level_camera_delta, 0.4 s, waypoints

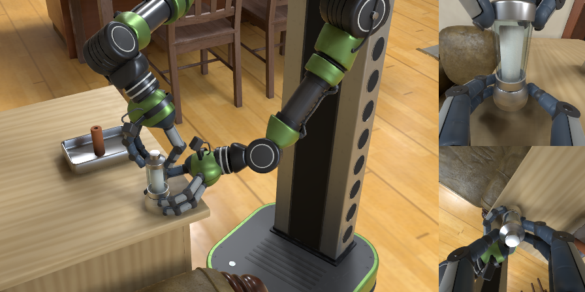R -129 634 874, -1 100 1, -94 -1 35, 34, tips 0 -26 145, 12 24 146, -12 24 146. L -129 730 876, -79 23 -56, -56 7 82, 47, tips 0 32 145, 12 -30 146, -12 -35 145. Base. Camera 751, 0 57 82, 100 1 0

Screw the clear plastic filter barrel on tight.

R499499499499621499499t500499500i500501500m500501500 L500500500500500500485t500467488i500527491m500529492 B500500500
